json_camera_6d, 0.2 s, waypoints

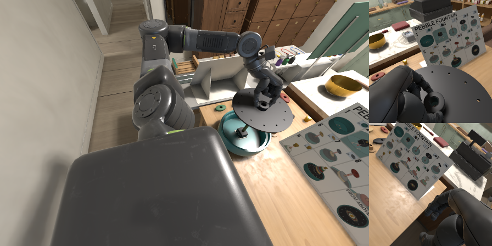R 426 387 103, -8 45 89, 82 -48 31, 30, tips 15 24 124, 24 69 125, 6 70 125, -10 40 66, -22 40 60. L 307 -74 475, 0 88 47, -100 1 -1, 22, tips 16 -20 124, 15 -69 126, 7 -45 63, -11 -42 56, -22 -42 51. Base. Head 75 56. Camera 604, 0 -55 -83
{"right": {"position": [0.426, 0.387, 0.103], "rotation": [-0.564, -0.755, 0.334, 0.822, -0.476, 0.313], "gripper": 0.030, "thumb": [0.015, 0.024, 0.124], "index": [0.024, 0.069, 0.125], "middle": [0.006, 0.070, 0.125], "ring": [-0.010, 0.040, 0.066], "little": [-0.022, 0.040, 0.060]}, "left": {"position": [0.307, -0.074, 0.475], "rotation": [0.018, 0.475, -0.880, -1.000, 0.012, -0.014], "gripper": 0.022, "thumb": [0.016, -0.020, 0.124], "index": [0.015, -0.069, 0.126], "middle": [0.007, -0.045, 0.063], "ring": [-0.011, -0.042, 0.056], "little": [-0.022, -0.042, 0.051]}, "base": [0.000, 0.000, 0.000], "head": [1.305, 0.983]}

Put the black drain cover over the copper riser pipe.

{"right": {"position": [0.426, 0.388, 0.103], "rotation": [-0.564, -0.756, 0.333, 0.822, -0.476, 0.312], "gripper": 0.031, "thumb": [0.015, 0.023, 0.124], "index": [0.024, 0.069, 0.125], "middle": [0.006, 0.070, 0.125], "ring": [-0.010, 0.040, 0.065], "little": [-0.022, 0.040, 0.059]}, "left": {"position": [0.311, -0.064, 0.492], "rotation": [0.017, 0.474, -0.880, -1.000, 0.012, -0.013], "gripper": 0.007, "thumb": [0.017, -0.042, 0.119], "index": [0.018, -0.049, 0.120], "middle": [0.007, -0.044, 0.063], "ring": [-0.011, -0.043, 0.056], "little": [-0.022, -0.042, 0.051]}, "base": [0.000, 0.000, 0.000], "head": [1.305, 0.983]}
